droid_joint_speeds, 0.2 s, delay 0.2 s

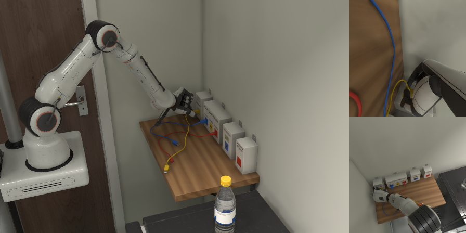R joints -21 45 104 -23 -41 -38, 742 325 36, 82 0 -58, 0 100 0, 1, tips 25 50 155, 26 81 157, 9 64 90, -14 60 80, -31 59 73. Torso joints 578. Base. Camera 177 -1283 936, 24 85 -47, 95 -30 -4

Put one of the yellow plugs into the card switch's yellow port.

[0.02, -0.01, 0.00, -0.04, 0.01, 0.03, 1.00, -0.013, -0.125, 0.085, -0.026, 0.112, 0.093, 0.000, 0.000, 0.000, 0.000, 0.000, 0.000, 0.000, 0.000, 0.000, 0.000, 0.000, 0.000, 0.00]
